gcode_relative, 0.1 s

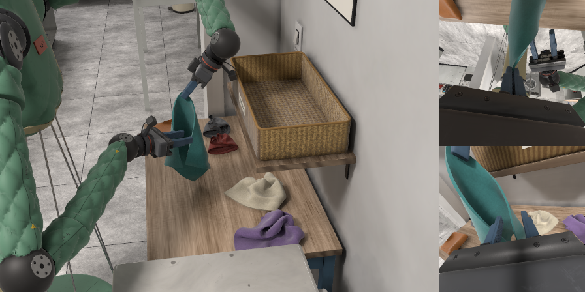R 540 -90 1027, 87 46 -18, 47 -89 -1, 39. L 555 -27 1144, -61 12 -79, -20 -98 0, 3. Base. Camera 495 -1550 1871, 9 85 -52, 99 -12 -3

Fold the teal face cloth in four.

T1 G91 G1 X6.5 Y2.9 Z-0.1
T2 G91 G1 X0.0 Y0.0 Z0.0 A0.0 B0.0 C0.0 S0.0
